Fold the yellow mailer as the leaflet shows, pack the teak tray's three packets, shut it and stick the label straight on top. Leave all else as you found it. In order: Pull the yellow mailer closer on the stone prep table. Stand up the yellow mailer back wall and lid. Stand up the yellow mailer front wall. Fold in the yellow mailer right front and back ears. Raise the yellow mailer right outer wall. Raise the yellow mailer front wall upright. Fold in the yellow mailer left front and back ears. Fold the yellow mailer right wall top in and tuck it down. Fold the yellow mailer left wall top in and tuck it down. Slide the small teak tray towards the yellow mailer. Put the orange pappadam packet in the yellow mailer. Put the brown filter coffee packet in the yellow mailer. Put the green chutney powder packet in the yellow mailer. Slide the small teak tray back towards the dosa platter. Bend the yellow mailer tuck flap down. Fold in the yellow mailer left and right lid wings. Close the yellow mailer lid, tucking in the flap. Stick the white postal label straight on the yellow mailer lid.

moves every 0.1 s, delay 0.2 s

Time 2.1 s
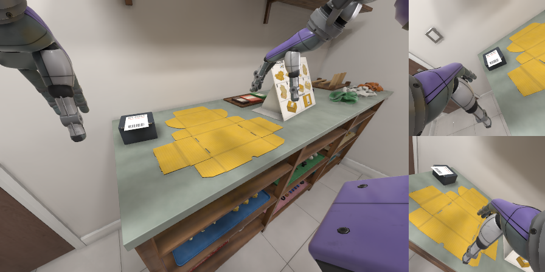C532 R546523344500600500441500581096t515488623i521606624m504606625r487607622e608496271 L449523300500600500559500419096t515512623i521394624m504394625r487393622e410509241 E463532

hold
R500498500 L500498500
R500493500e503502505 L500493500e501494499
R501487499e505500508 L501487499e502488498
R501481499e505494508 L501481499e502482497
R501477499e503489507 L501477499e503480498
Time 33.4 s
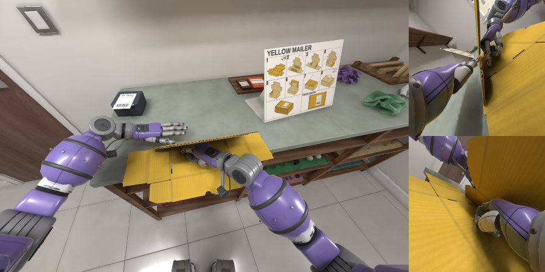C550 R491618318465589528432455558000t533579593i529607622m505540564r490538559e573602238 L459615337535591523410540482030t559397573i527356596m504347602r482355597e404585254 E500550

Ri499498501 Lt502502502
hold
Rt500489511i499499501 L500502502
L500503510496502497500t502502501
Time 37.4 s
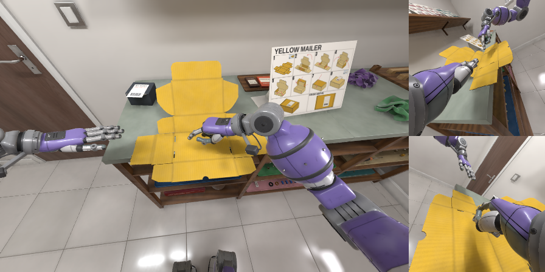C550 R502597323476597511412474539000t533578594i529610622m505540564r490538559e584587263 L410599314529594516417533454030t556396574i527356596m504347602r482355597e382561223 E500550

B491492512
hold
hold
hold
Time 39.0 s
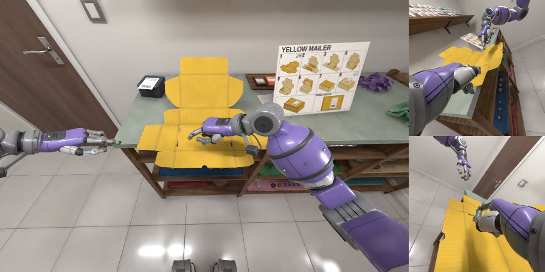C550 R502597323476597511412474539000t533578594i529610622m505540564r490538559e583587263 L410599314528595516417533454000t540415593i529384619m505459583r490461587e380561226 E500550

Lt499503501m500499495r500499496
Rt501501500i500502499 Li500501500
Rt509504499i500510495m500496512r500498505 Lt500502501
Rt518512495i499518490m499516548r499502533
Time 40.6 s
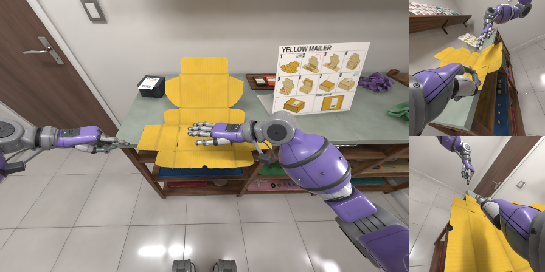C550 R513601316471595512412469537029t555604575i527643597m504653602r482645597e596586248 L423601319527595513414530458000t533422595i529390621m505460564r490462559e382564235 E500550

R544515472502498505500e528481450 L554505523500506502500
R545515472501497505500e521482452 L554505522499506502500
R546516472501497506500 L555504522499506502500
R545516472501497506500 L554504522500506502500
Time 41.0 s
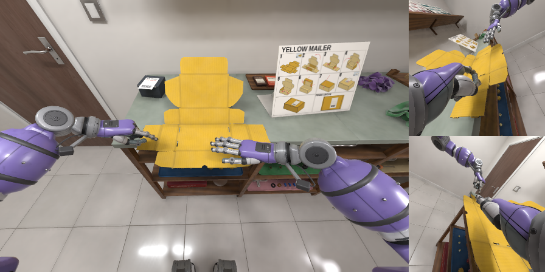C550 R534608303463592514414460532029t555604574i527643597m504653602r482645597e608578227 L448603330525596509410526467000t533422595i529390621m505460564r490462559e392572251 E500550

R542519472502498505500 L554505522500506503500
R537525471502498506500 L555505522500506503500
R521534474501498506500 L553506522499505502500
R497542481501498506500 L548509520499505502500
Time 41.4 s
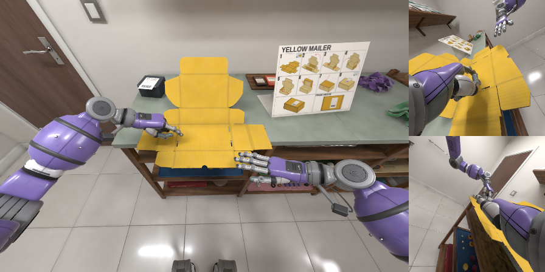C550 R549613293456588516416453528029t555604574i527643597m504653602r482645597e609575210 L467605337522597506406523473000t533422595i529390621m505460564r490462559e406577267 E500550

R476546489501499505500 L536514515500504501500
R466545494501500504500 L518519507
R465537501501500503500 L505520502
R468523513501500502500 L500516499
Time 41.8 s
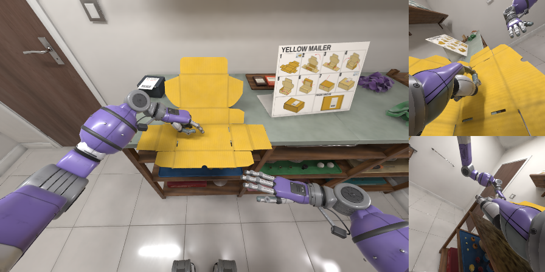C550 R546630286448584517420445526029t555604574i527643597m504653602r482645597e598585206 L484610344520598504404521479000t533422595i529390621m505460564r490462559e418578276 E500550

R473510523 L499512500
R478501529 L500510500
R485497524 L500510500
R493498514500500500500
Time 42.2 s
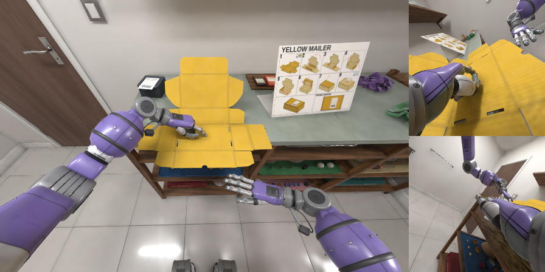C550 R534639292446582518422443525029t555604574i527643597m504653602r482645597e591593214 L485615345521598505405522479000t533422595i529389621m505460564r490462559e419580275 E500550

R498499504
Li499504502
hold
R499496501 Li498505502
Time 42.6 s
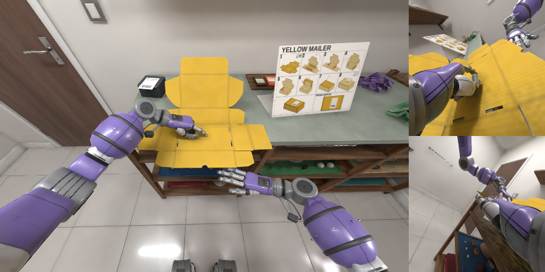C550 R531638297446582517422443525029t555604574i527643597m504653602r482645597e590594217 L485616345523597505405524480000t533422595i530387620m505460564r490462559e419581275 E500550

R494488503 Li498506502
R493481503500500499500 Li498506503
R495475503499500498500r500499501 Li498506503
R499473504499500498500r500499501 Li498507503
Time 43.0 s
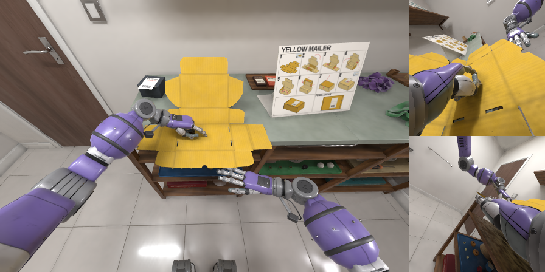C550 R529635298446582518422443525029t555604574i527643597m504653602r482644597e591593217 L485616345524597505405524480000t533422595i529388620m505460564r490462559e419581275 E500550

R501473508499500498500 L500507499499500504500
R502474511499500497500r500501499e515490513
R502477514499500496500r500502498 Li499508503
R502479518499500495500r500503497 Li499509503
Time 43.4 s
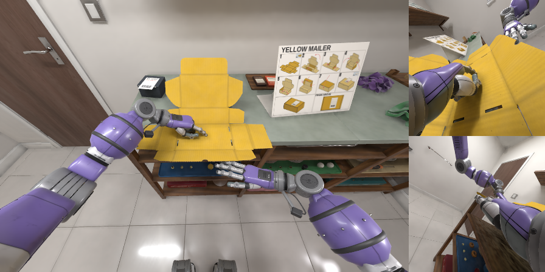C550 R529625300449584516420446526029t555604574i527643597m504653602r483641601e597590220 L485615345524597505405524480000t533422595i528387620m505460564r490462559e419581275 E500550

R503480521499500494500r499504496 Li500510504
R504483522498500493500r497505495 Li501511504
R504485525498500492500r496506494
R504489526497500491500r495507493
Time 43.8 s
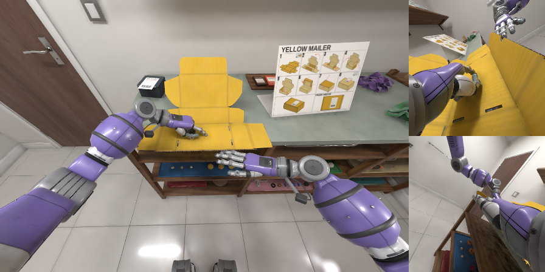C550 R530617306455588514416453527029t555604574i527643597m504653602r486640602e601586229 L485615345523597505405524479000t533422595i527387620m505460564r490462559e419581275 E500550

R504494525496501490500 Li501512504
R504497525496501489500r494504495 L499507499i502513504
R504500524496501488500
R504502519497501490500r493504494 Li502514504
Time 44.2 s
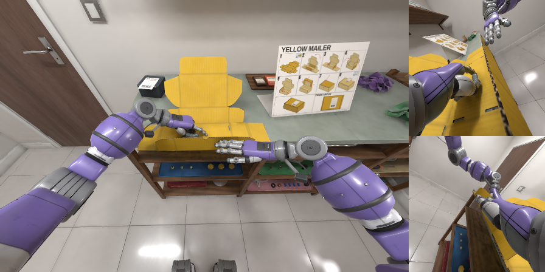C550 R532613315468594510410466528029t555604574i527643597m504653602r486645598e601584242 L485615345523597505405524479000t533422595i527387620m505460564r490462559e419581275 E500550

R503503511498502494500r492501498
Rr492501498 Li501515504
hold
Li501515505
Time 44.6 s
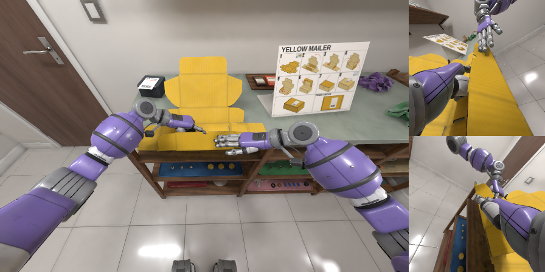C550 R533613320478597508407477528029t555604574i527643597m504653602r488647596e600582248 L485615345523597505405524479000t533422595i529388620m505460564r490462559e420580275 E500550

Rr490503495
Rr489500498 Lt499500499i501516505
Rr488502495
Rr488499498 Li500517505
Rr487502495
Rr487500496
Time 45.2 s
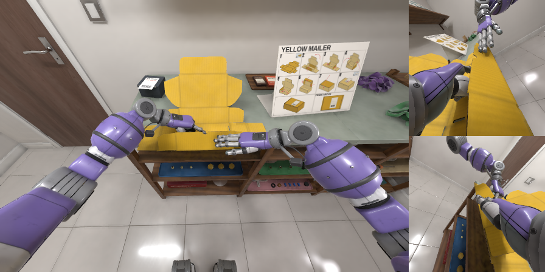C550 R533613320478597508407477528029t555604574i527643597m504653602r487647596e600582248 L485615345523597505405524479000t532422594i529388621m505460564r490462559e420580275 E500550

Rr486499498 Lt501500501i500517505
Rr486496501 Li500518505
R500502499499502502500r486498501
R499500489500502507500r486498501 Lt501499500
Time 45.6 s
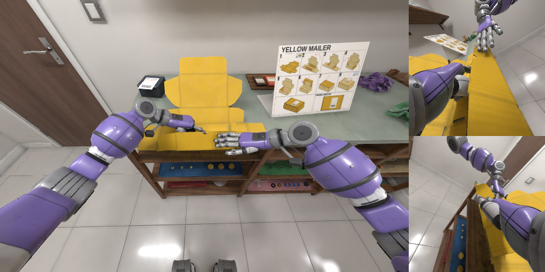C550 R533613320478597508407477528029t555604574i527643597m504653602r484647592e600582248 L485615345523597505405524479000t532422595i529389621m505460564r490462559e420580275 E500550

R500501479501502510500r488498502
R502504472502502510500r491498502 Li500518505
R505505470502502509500r498498503
R509503469501502506500r501498503 Lt499501500i500519505
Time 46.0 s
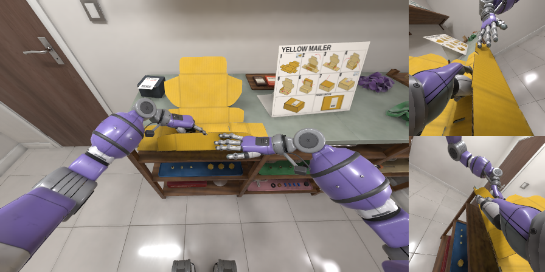C550 R533613313467594511410465528029t555604574i527643597m504653602r471647592e602583238 L485615345523597505405524479000t533421595i529389621m505460564r490462559e420580275 E500550

R515495470499502501500r504498504
R523482473497504496500r504500501
R526470481496507492500r507500502
R522464493495510490500r508500501
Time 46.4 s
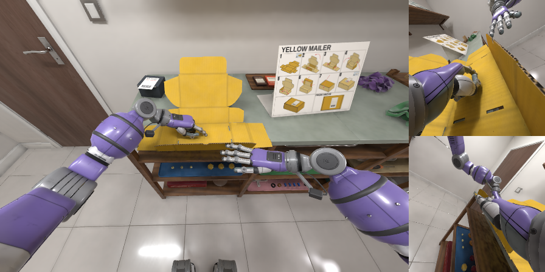C550 R538610301465593513412463531029t555604574i527643597m504653602r474645596e609577225 L485615345523597505405524479000t532422595i529390621m505460564r490462559e419581275 E500550

R516464502494512489500r506500501 Li500518504
R514464507495513489500
R511470507496511492500
R506483504498506496500
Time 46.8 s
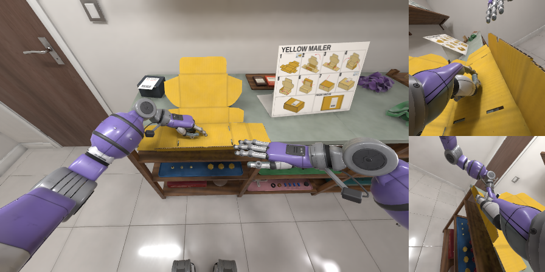C550 R547595300481598510414479547029t555604574i527643597m504653602r482645597e619562225 L485615345523597505405524479000t532422595i529390621m505460564r490462559e419581275 E500550

R502495502499502499500
hold
hold
hold
hold
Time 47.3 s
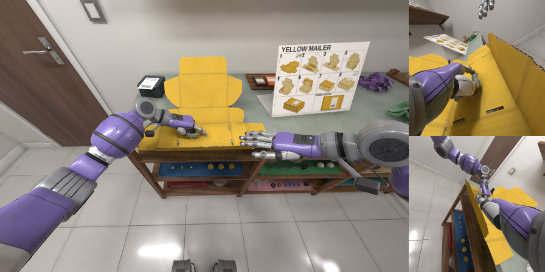C550 R549591301485598509416482552029t555604574i527643597m504653602r482645597e620558227 L485615345523597505405524479000t532422595i529390621m505460564r490462559e419581275 E500550

R499501501
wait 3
Rt502499500i500499501
Rt518484510i498492509m500495505r501498502 Li500518505
Rt522456528i496480519m500482515r502490510
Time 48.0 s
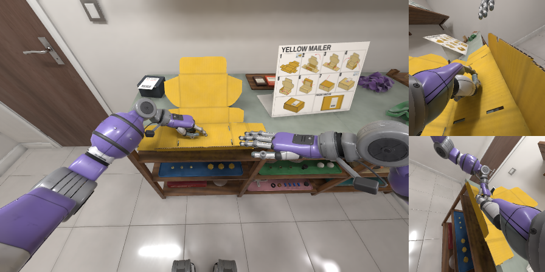C550 R549591301485598509416482552029t556604574i527643597m504653602r482645597e620558227 L485615345523597505405524479000t532422595i529390621m505460564r490462559e419581275 E500550

Rt503427544i495472522m500465521r503483515
Rt461411541i496472517m500465516r504468520
Rt445430523i498481509m499475508r503477513
Rt453456505m500486502r502482508
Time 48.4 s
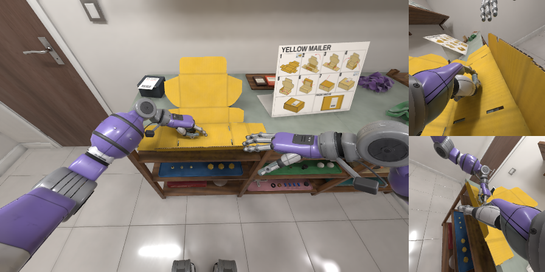C550 R549591301485598509416482552068t564534618i522614621m504620623r485626614e620558227 L485615345523597505405524479000t532422595i529390621m505460564r490462559e419580275 E500550

Rt477479497r501492503
Rt491490497m500497500
R499500503499502500500t496501500i500499500m500494500r500493500
R497499507497506501500t497511503i500497501m500496501r500494500
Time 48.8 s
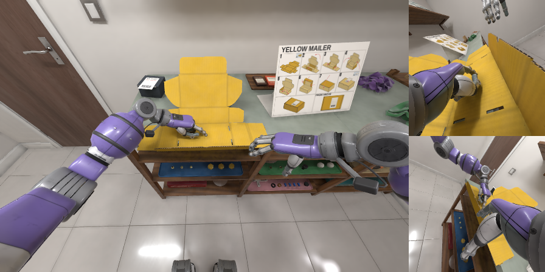C550 R549591301485598509416482552096t518489624i521601626m504606625r487607622e620558227 L485615345523597505405524479000t532422595i529390621m505460564r490462559e419580275 E500550

R496499510495509502500t498505501i500502499m500498500r500499500
R496498511494511503500t499502500i500502499m500496500r500497500
R496499511495512503500t500501499r500495500 Li500518504
R496499511495511503500m500495500r500495500
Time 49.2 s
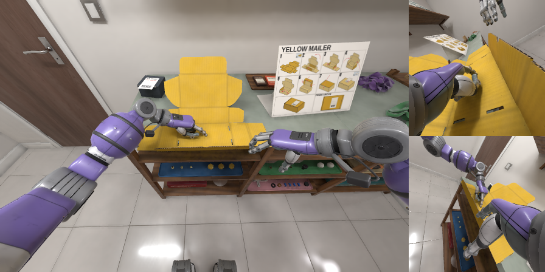C550 R547591304483598505423484562089t515496625i521598627m504602625r487603622e619560231 L485615345523597505405524479000t532422595i529390621m505460564r490462559e419580275 E500550

R495499511495511503500t500504500i501498498m500495500r500495500
R496498512495511503500t500503500i501498498m500495500r500495500
R496499511495511503500t500505500i500503499m500495500r500495500
R496499511495511503500t500503500m500499500r500496500
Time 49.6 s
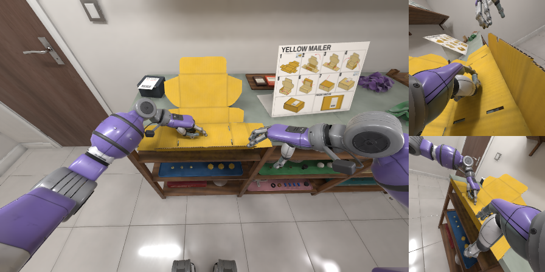C550 R546590308480598501435486575080t515499624i521593626m504595625r487595622e617563235 L485615345523597505405524479000t532422595i529390621m505460564r490462559e419580275 E500550

R496499511495512502500t500514501i500494501m500496500r500496500
R496498511495512502500t500503500i500496499m500496500r500496500
R496498511495511503500t500503500i500492499m500495500r500495500
R496499511494511503500t500500499i500493499m500495500r500496500
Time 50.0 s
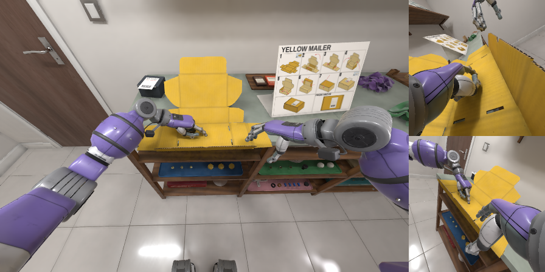C550 R544590313476597497448490585067t515509625i521592626m504591625r487590622e614567239 L485615345523597505405524479000t532422595i529390621m505460564r490462559e419580275 E500550

R495499511494511503500i500491500m500495500r500495500
R496500511495511502500t500503500i500495500m500495500r500496500
R496501512496511502500t500504500i500495500m500495500r500495500
R496504513495511503500t500504500i500496500m500495500 Li500517505
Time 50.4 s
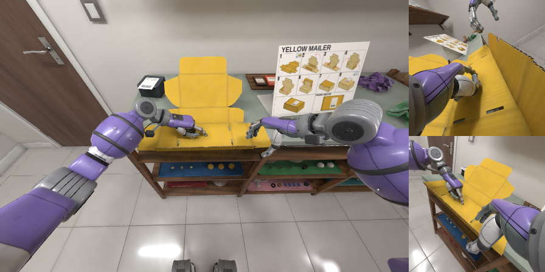C550 R542589317471596494463495593060t515509624i521584626m504585625r487584622e611570244 L485615345523597505405524479000t532422595i529390621m505460564r490462559e419580275 E500550

R495514514495509503500t500504500i500496500r500497500
R495531517497507502500t500510499i500494499m500497499
R496537521t500501500i500499500m500499500
R499529525t500499500
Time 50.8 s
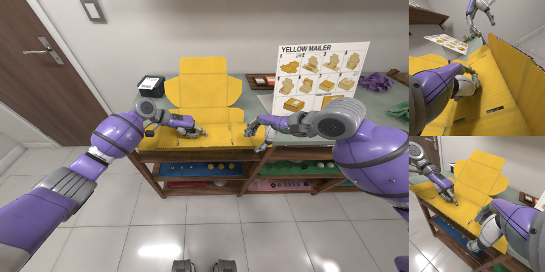C550 R540595323467594492475500597049t515515624i521579625m504580625r487580622e606575247 L485615345523597505405524479000t532422595i529390621m505460564r490462559e419580275 E500550

R500511527
R497498528
R491490527
R484488525t500501500 Li500518504
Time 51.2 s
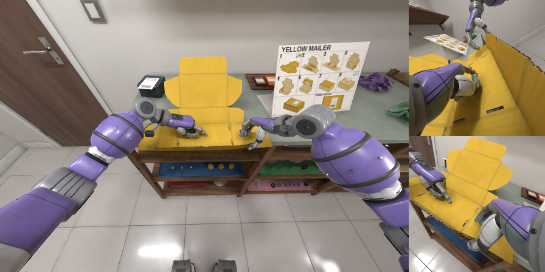C550 R540602333467594492476500597051t515513624i521579626m504579625r487580622e601579253 L485615345523597505405524479000t532422595i529390621m505460564r490462559e419580275 E500550

R478490520
R472492514t501503500
R470496507500501500500
R468499500t502503500
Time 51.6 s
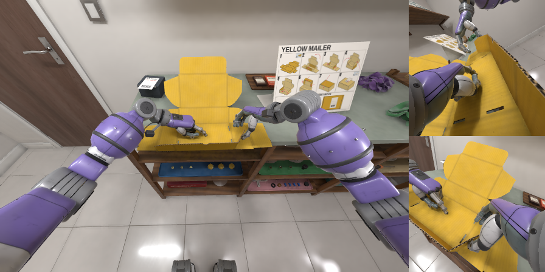C550 R532598341467594492476500597052t513512624i521579626m504579625r487580622e593579263 L485615345523597505405524479000t532422595i529391621m505460564r490462559e419580275 E500550

R473501497t503503500
R485502497t503503500
R504502501t503501500i500501500m500501500
R529501505501501500500
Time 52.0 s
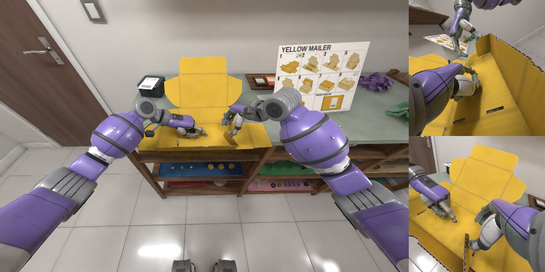C550 R522598341467594492476500597049t515515624i521579626m504579625r487580622e587581267 L485615345523597505405524479000t532422595i529390621m505460564r490462559e420580275 E500550

R541502507502503500500t501496500i500503500m500503500r500503500
R537506508504506501500t500495500i500503500
R530509510505508501500t499494500i500504500m500504500r500504500
R530509512505507501500t499495500i500504500m500504500r500504500
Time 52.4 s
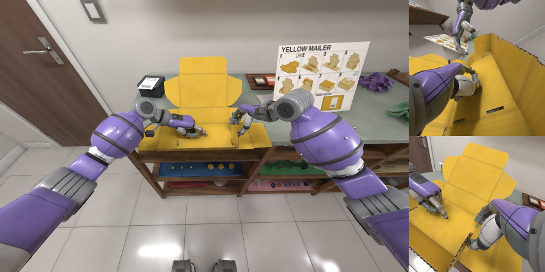C550 R534599343466594496481497598053t516513624i521582626m504582625r487582622e594580262 L485615345523597505405524479000t532422595i529391621m505460564r490462559e419581275 E500550

R535506516504505501500t499496500
R541503521502503500500t499496500i500504500m500504500r500504500
R536503530t499496500i500504500m500504500r500504500
R522505542t500495500i500505500m500504500r500504500
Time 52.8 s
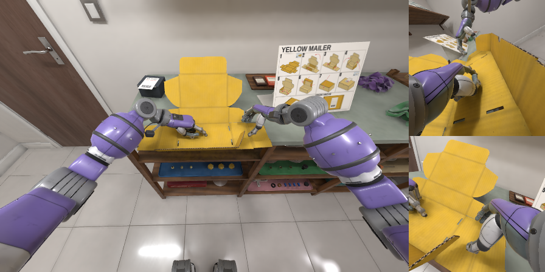C550 R548601350465594504488491599063t515508624i521586626m504586625r487587622e598579258 L485615345523597505405524479000t532422595i529390621m505460564r490462559e419581275 E500550

R500508543m500503500r500503500 Li501517505
R478507534t500497500m500503500r500503500
R469505515i500501500
R475501492r500501500
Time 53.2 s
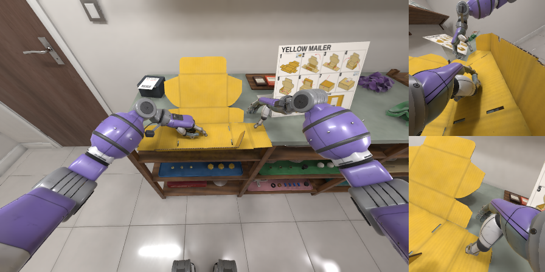C550 R551604365465593503488492599072t515503624i521591626m504591625r487591622e591576269 L485615345523597505405524479000t532422595i529390621m505460564r490462559e419580275 E500550

R485496477
R490490473 Li500517505
R488488474
R482486478
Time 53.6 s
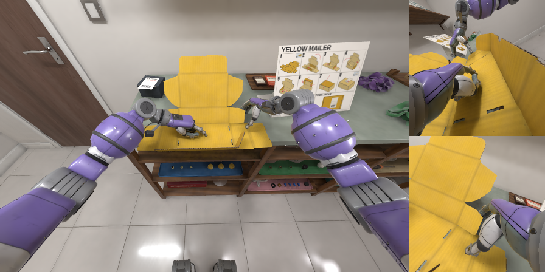C550 R544602359465594504489491599075t515502624i521593625m504592625r487592622e591579266 L485615345523597505405524479000t532422595i529390622m505460564r490462559e419581275 E500550

R477488483i501498500
R472491488 Li500516504
R469495493
R467499500 Li499516504
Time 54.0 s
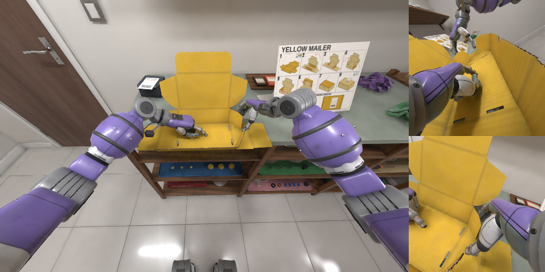C550 R535597352465594504489491599074t515502624i520591625m504592625r487592622e591581265 L485615345523597505405524479000t532422595i529390622m505460564r490462559e419580275 E500550

R473502503
R485503502 Li499516504
R505500498
R528494492 Li500517504
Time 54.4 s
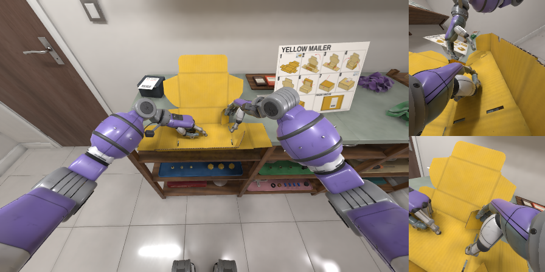C550 R525597352465594504488491599074t515502624i521590625m504592625r487592622e585582268 L485615345523597505405524479000t532422595i529390621m505460564r490462559e420580275 E500550

R537483488i500501500
R527468486
R517461483
R520466476
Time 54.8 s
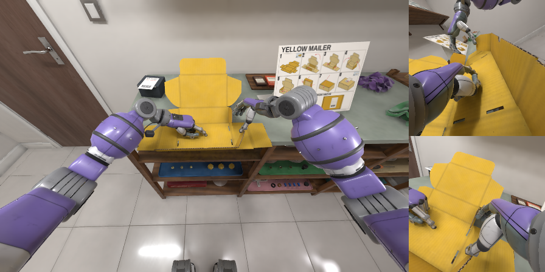C550 R536591347465594504489491599074t515502624i521591625m504592625r487592622e593579264 L485615345523597505405524479000t532422595i528391621m505460564r490462559e419581275 E500550

R529477468
R535485464
R529491470
R515496484
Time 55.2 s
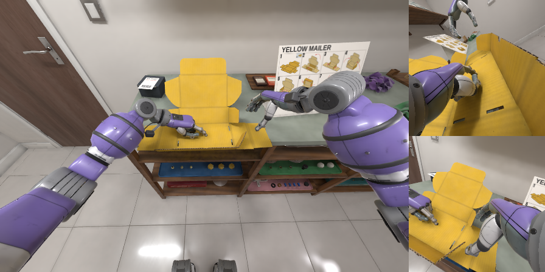C550 R547580335465594505489491599074t515502624i521591625m504592625r487592622e605573255 L485615345523597505405524479000t532422595i529390621m505460564r490462559e419581275 E500550

hold
hold
hold
R500500500t503502501i500503500
